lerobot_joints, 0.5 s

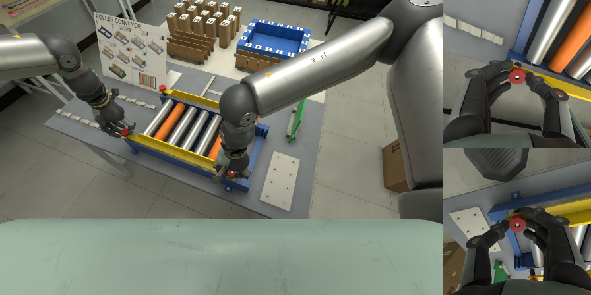R joints 100 14 -109 127 -71 -2 143, 341 -34 132, 0 0 -100, 51 86 0, 26, tips 0 -22 145, 23 16 145, 0 21 147, -23 18 146. L joints 112 56 -129 102 -68 7 -143, 508 374 132, 0 0 -100, -10 -99 0, 25, tips 0 22 145, 23 -16 145, 0 -21 147, -23 -17 145. Torso joints 748. Base. Head 0 60. Camera 122 1 678, 50 0 -87, 0 -100 0
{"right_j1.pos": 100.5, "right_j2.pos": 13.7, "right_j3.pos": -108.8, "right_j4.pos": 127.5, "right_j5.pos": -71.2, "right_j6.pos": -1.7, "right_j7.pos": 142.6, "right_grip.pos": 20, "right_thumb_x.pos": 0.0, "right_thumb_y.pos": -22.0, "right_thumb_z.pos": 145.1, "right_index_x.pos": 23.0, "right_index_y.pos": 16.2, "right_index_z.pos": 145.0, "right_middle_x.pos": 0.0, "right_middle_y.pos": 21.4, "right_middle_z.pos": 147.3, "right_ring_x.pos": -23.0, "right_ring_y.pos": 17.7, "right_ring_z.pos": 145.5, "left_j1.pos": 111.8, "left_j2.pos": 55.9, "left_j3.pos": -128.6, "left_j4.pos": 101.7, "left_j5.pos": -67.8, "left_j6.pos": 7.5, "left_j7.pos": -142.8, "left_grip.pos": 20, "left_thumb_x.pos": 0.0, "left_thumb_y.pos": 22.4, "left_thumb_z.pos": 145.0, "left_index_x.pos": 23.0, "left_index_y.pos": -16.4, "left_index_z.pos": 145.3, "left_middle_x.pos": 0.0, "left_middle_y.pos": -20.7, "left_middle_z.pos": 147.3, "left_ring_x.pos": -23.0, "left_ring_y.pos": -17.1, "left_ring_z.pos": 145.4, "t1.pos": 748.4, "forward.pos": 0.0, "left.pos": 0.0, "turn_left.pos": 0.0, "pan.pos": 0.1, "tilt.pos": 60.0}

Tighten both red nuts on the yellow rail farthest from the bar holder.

{"right_j1.pos": 99.6, "right_j2.pos": 14.1, "right_j3.pos": -108.0, "right_j4.pos": 127.1, "right_j5.pos": -72.0, "right_j6.pos": -1.8, "right_j7.pos": 163.4, "right_grip.pos": 23, "right_thumb_x.pos": 0.0, "right_thumb_y.pos": -24.1, "right_thumb_z.pos": 145.2, "right_index_x.pos": 23.0, "right_index_y.pos": 17.8, "right_index_z.pos": 145.0, "right_middle_x.pos": 0.0, "right_middle_y.pos": 22.4, "right_middle_z.pos": 147.3, "right_ring_x.pos": -23.0, "right_ring_y.pos": 18.7, "right_ring_z.pos": 145.5, "left_j1.pos": 112.8, "left_j2.pos": 55.6, "left_j3.pos": -130.1, "left_j4.pos": 101.8, "left_j5.pos": -66.9, "left_j6.pos": 8.0, "left_j7.pos": -164.0, "left_grip.pos": 23, "left_thumb_x.pos": 0.0, "left_thumb_y.pos": 23.4, "left_thumb_z.pos": 145.0, "left_index_x.pos": 23.0, "left_index_y.pos": -17.9, "left_index_z.pos": 145.3, "left_middle_x.pos": 0.0, "left_middle_y.pos": -21.7, "left_middle_z.pos": 147.3, "left_ring_x.pos": -23.0, "left_ring_y.pos": -18.6, "left_ring_z.pos": 145.4, "t1.pos": 748.2, "forward.pos": 0.1, "left.pos": -0.1, "turn_left.pos": 0.0, "pan.pos": 0.1, "tilt.pos": 60.0}
